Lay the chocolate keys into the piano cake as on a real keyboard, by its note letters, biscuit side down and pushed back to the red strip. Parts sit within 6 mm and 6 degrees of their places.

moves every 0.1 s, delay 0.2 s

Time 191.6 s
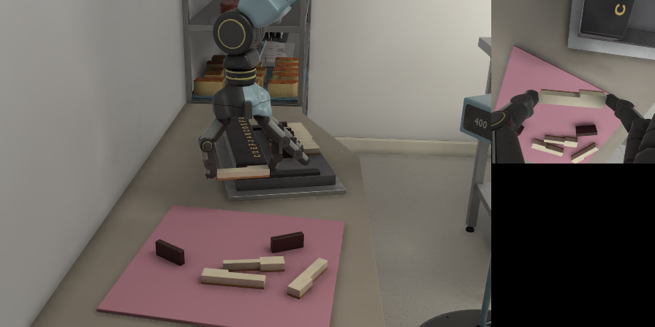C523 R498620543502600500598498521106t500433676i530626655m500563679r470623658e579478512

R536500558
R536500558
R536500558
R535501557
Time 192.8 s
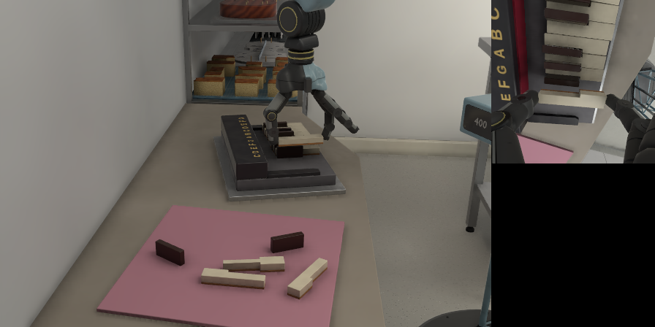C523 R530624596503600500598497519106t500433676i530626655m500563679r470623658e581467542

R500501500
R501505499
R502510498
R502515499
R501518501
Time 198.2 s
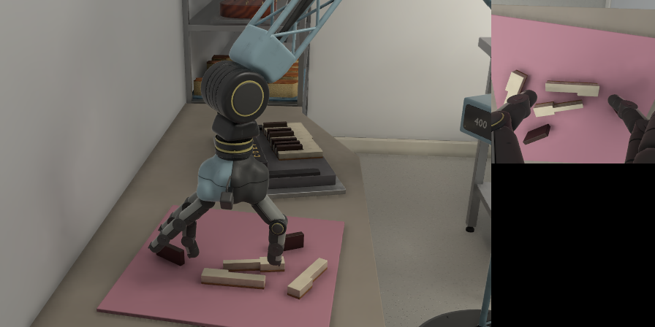C523 R491631475498600501401498515116t500429676i530625656m500569679r470625657e570486513

R501507501
R501515501500500500500
R501521502
R501522501
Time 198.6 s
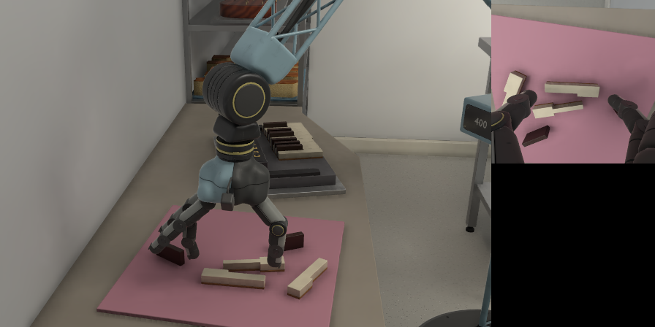C523 R491634475497600500401497515116t500429676i530625656m500569679r470625657e569487513

R500517501
R500512500
R500505500
hold
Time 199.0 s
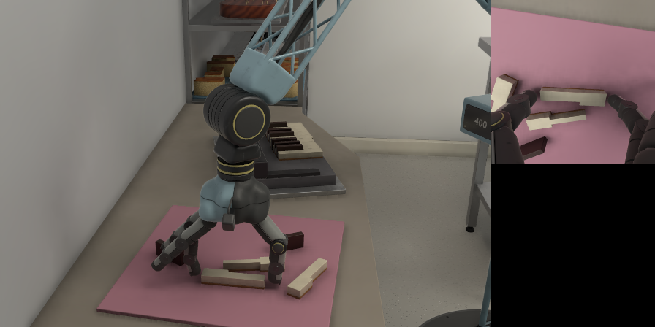C523 R491642475498600501401497515116t500429676i530625656m500569679r470625657e566491512

hold
hold
Rt500506500i500501499m500494500r500501499
Rm500493501
Rm500493501
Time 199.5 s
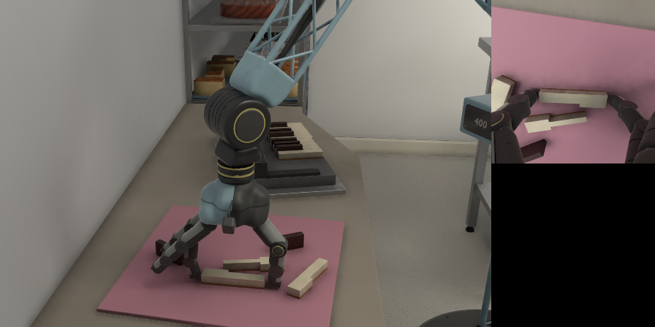C523 R491642475497600500401497515116t500429676i530625656m500568679r470625657e566491511

Rt500505500m500493500
Rt500507500m500493500
Rt500508501
Rt500510501
Rt500511501m500493501
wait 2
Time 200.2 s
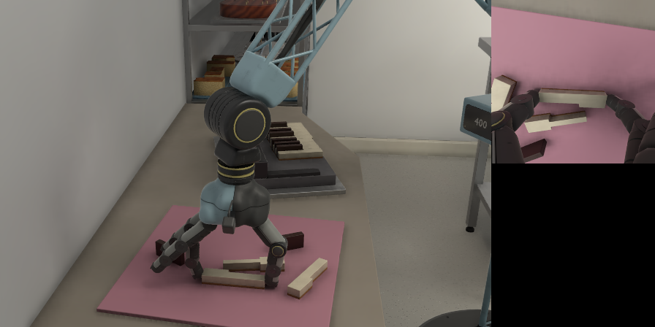C523 R491642475497600500401497515105t500435676i530626656m500564679r470626656e566491511

hold
R500493500
R500485501
R501470503500502500500
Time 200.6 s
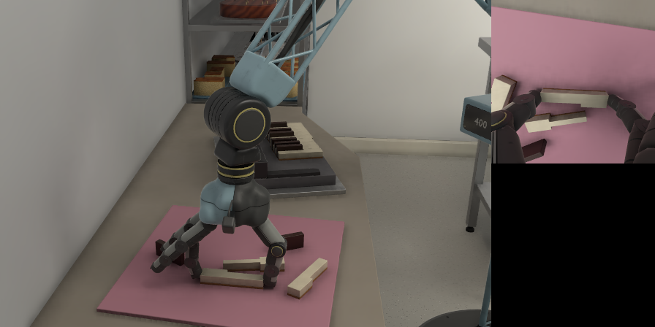C523 R491642475498600500401497515105t500438676i530626656m500566679r470626656e566491511

R503460508500505500500
R506457519500513500500
R510463532500522500500
R515477546500532499500
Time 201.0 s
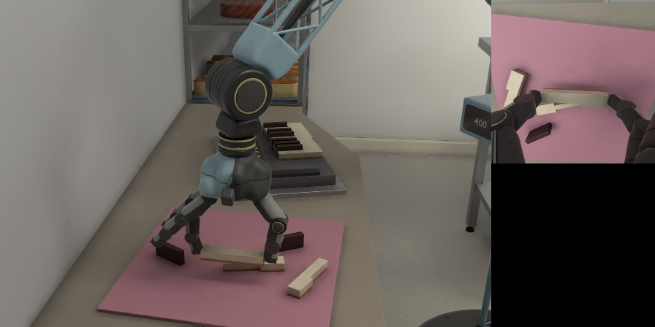C523 R492629477497600500402497520105t500438676i530626656m500566679r470626656e571484514

R519489556500539499500
R521497563501543499500
R522499566501545499500
R522500566501546500500
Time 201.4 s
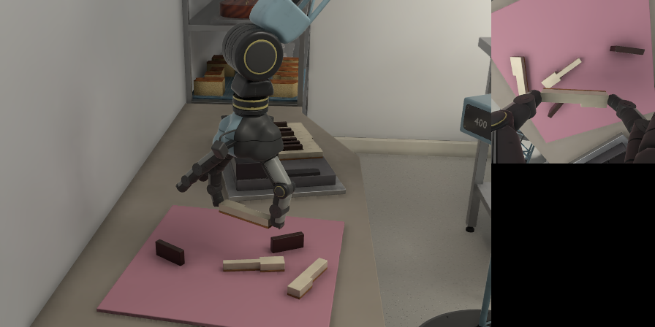C523 R499620497498600501423498564105t500438676i530626655m500566679r470626656e581474519

R522500566501546500500
R522500566500545500500
R522500566500545499500
R522500566501546499500e505494513
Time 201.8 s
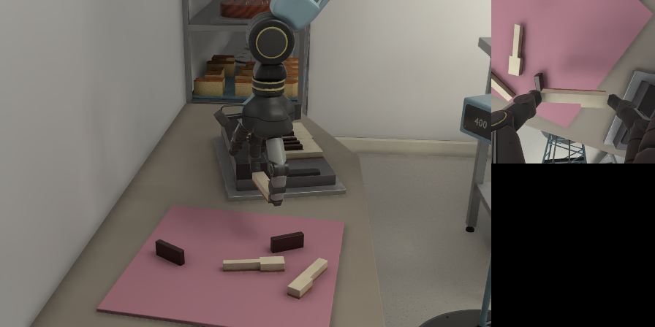C523 R508620525499600502480498598105t500438676i530626655m500566679r470626656e587467524

R522500565501546499500
R522500566501545499500
R522500566501545500500
R522500565501545500500
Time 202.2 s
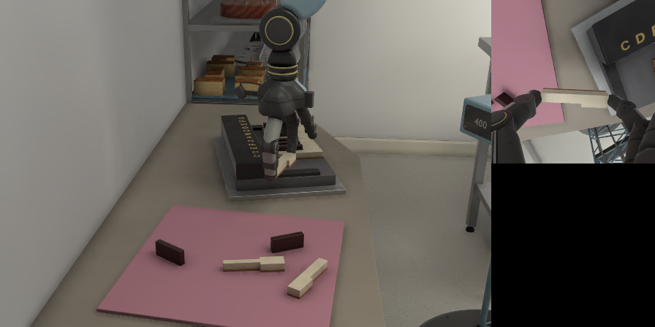C523 R518620556501600501553498585105t500438676i530626655m500566679r470626656e589464532

R522501563501543499500
R519505556501538499500
R515508546501531500500
R511508532501522500500
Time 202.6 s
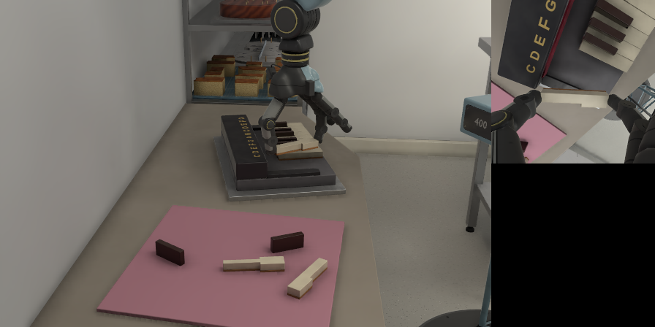C523 R526621579502600500590498543105t500438676i530626655m500566679r470626656e588464536

R507506520501513500500
R503503508501506499500
R501501502
hold
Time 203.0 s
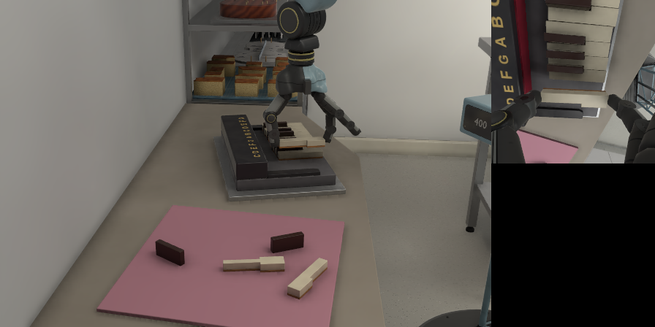C523 R530624592503600500599497514105t500438676i530626655m500566679r470626656e583467539

R500500500500499500500
hold
hold
R499504500
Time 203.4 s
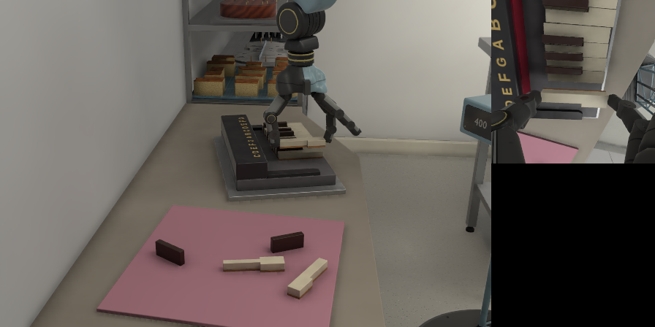C523 R530624592503600501599497515105t500438676i530626655m500566679r470626656e582467539

R498510500499500501500
R498515501
R500517502
R501517501
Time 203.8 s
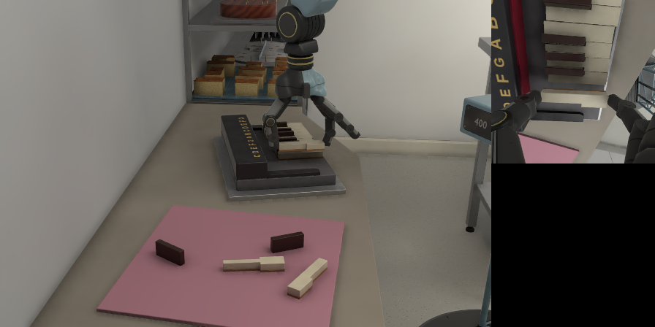C523 R529627592502600500599498515105t500438676i530626655m500566679r470626656e580469540

R500514501
R500509501
R500505501
hold
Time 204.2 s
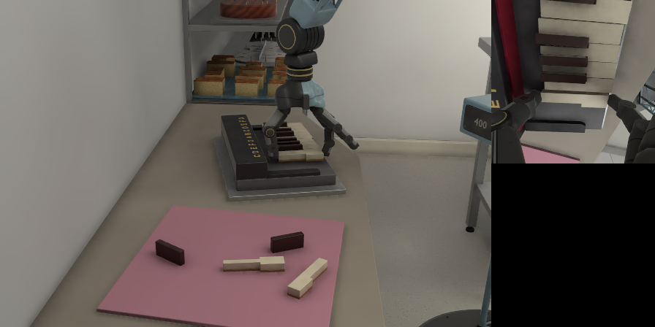C523 R530633592502600500599498515105t500438676i530626655m500566679r470626656e576472542

R500500501
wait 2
Rt500494500m500505500
Rt500493499m500506499
Rt500491499m500507499
Rm500504499
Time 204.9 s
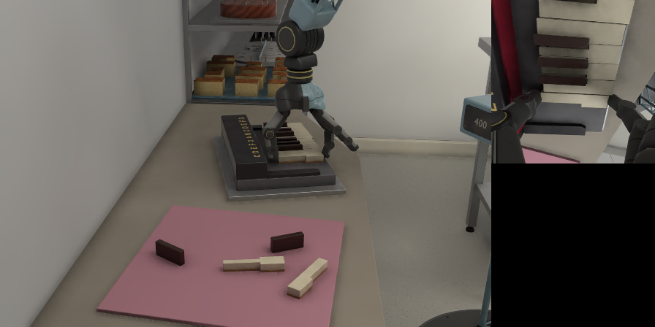C523 R530634593502600500599498515106t500437677i530626655m500567679r470626656e575472542

Rt500496500m500501500
Rt500499500m500498500
hold
hold
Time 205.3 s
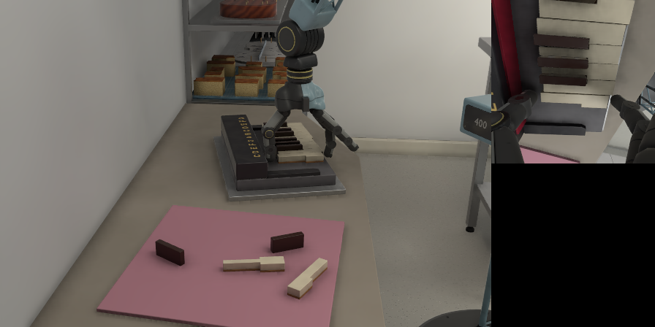C523 R530634593502600500599498515120t500429676i530626655m500572678r470626656e575472542

hold
R500494500t500503500i500499501m500497500r500499501
R500486500t500506500m500493500
R500475497t500510500m500490500
R499469492t500510500m500489500
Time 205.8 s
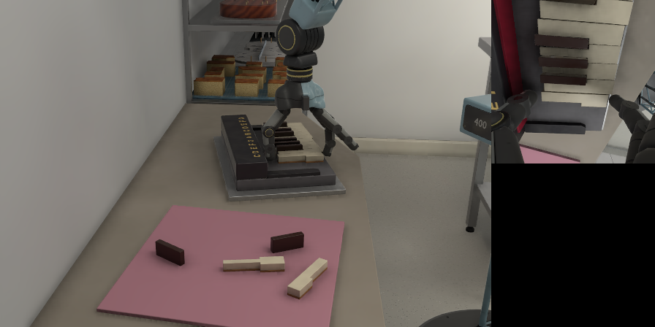C523 R529631593502600500599498515113t500431676i530625656m500568678r470625656e577471542

R497472481500499499500m500489500
R495482469500498499500t500505500m500489500
R492493455500498499500t500505500m500489500
R491498444500498500500t500506500m500495500
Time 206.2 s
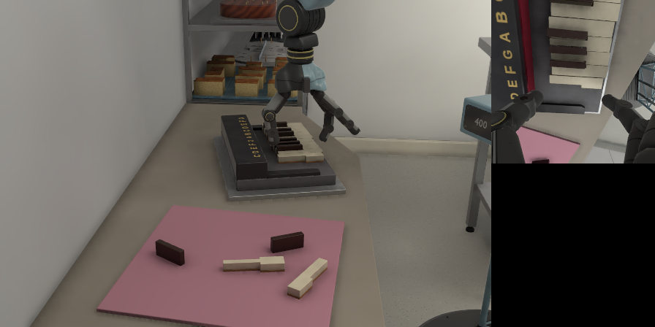C523 R529621587502600499599498516093t500440676i530625656m500557678r470625656e584466538

R490500437500497500500t500508500m500495500
R490500434500497500500t500502500m500499500
R490500434500497499500t500501500i500498502m500492500r500498502e510502471
R490500434500497499500t500501500i500500501m500499500r500499500
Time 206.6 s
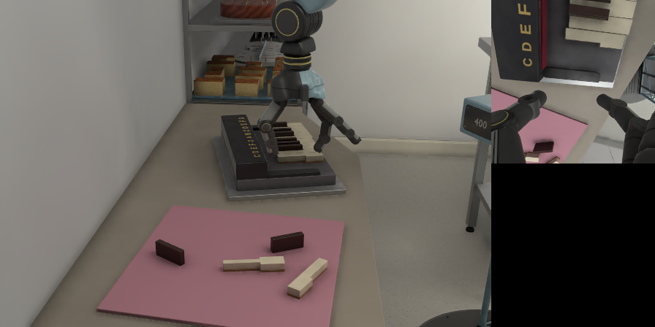C523 R525620560503600500598497520079t500446676i530625656m500548678r470625656e591465523

R490502435500497500500t500505500
R490505434500497500500i500499501m500496500r500499500
R490510434500497500500t500501500i500499500m500501500r500501499
R490516437499497500500t500501500i500501499
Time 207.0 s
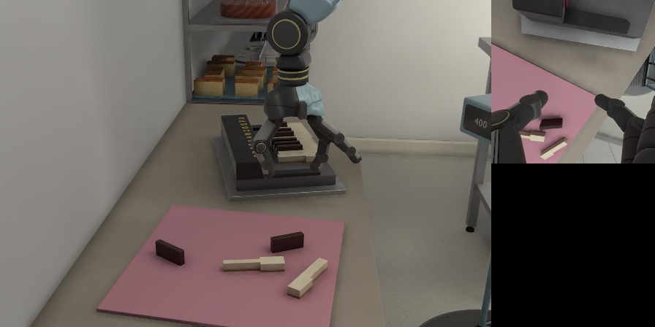C523 R521621532504600501597496524074t500449676i530624658m500546678r470623657e595468510

R492521445499497500500t500501500r500501500
R494522456i500505496
R496517470499499500500i500503497
R497511482499499500500t500501500
